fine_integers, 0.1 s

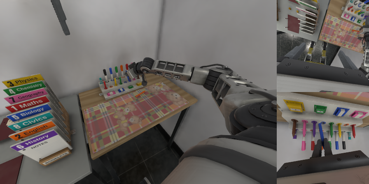R 626 -336 123, 82 8 -57, -21 96 -18, 10. L 433 -11 420, 0 0 -100, 0 -100 0, 110. Base. Head -36 40. Camera 109 -50 459, 62 -45 -64, -58 -81 0
62597,-33613,12288,-3380,21479,-681,971,43260,-1150,41983,31414,3,13,11000,0,0,0,-6214,6981

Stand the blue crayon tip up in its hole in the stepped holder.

64345,-33435,11912,-1983,20979,674,708,43269,-1141,41972,31416,3,8,11000,-17,1,0,-6221,6963
